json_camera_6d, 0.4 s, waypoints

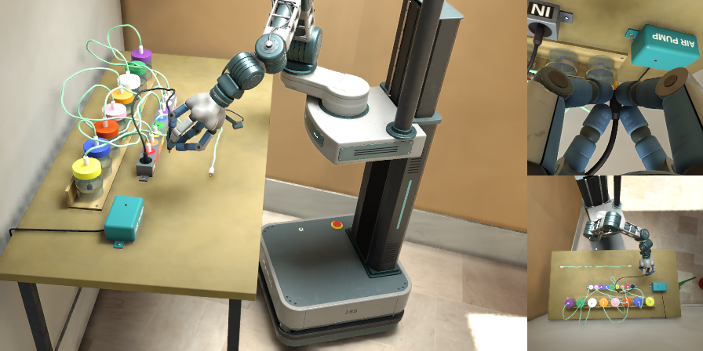R -224 -86 1508, -69 65 32, -31 13 -94, 16, tips 0 -16 155, 14 0 154, 0 19 156, -18 0 156. Base. Camera 1049, 6 -79 -61
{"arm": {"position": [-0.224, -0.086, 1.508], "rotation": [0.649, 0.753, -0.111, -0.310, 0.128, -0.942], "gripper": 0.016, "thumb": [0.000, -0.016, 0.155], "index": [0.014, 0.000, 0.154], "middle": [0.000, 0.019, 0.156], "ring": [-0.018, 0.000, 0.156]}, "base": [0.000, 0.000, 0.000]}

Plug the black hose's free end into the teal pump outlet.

{"arm": {"position": [-0.287, -0.027, 1.454], "rotation": [0.648, 0.753, -0.114, -0.306, 0.120, -0.944], "gripper": 0.001, "thumb": [0.000, -0.017, 0.154], "index": [0.014, 0.000, 0.153], "middle": [0.000, 0.013, 0.153], "ring": [-0.011, 0.000, 0.153]}, "base": [0.000, 0.000, -0.001]}
